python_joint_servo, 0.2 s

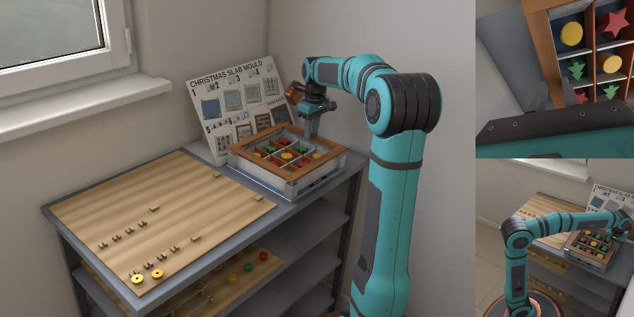R joints 61 4 103 0 73 -37, 363 -548 92, 0 0 -100, 41 91 0, 28. Camera 114 743 753, 32 -80 -51, -93 -38 1
arm.servo_j([1.067, 0.065, 1.794, 0.000, 1.280, -0.641])
arm.gripper.move(0.028)

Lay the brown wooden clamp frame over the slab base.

arm.servo_j([1.068, 0.069, 1.798, 0.008, 1.278, -0.645])
arm.gripper.move(0.018)
